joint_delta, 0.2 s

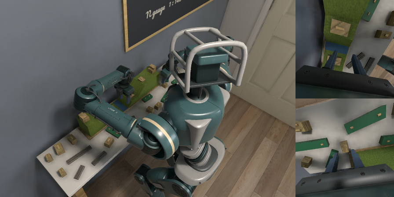R joints 96 74 -109 129 72 -72 56, 377 -293 59, 20 0 -98, -3 100 -1, 39. L joints 102 17 -110 98 -81 73 -11, 429 23 86, 1 0 -100, -100 -3 -1, 44. Torso joints 328. Base. Camera -199 566 1034, 42 -51 -75, -74 -67 3

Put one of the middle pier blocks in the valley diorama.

R500500500500500499500500 L518591477603482487518503 B500500500
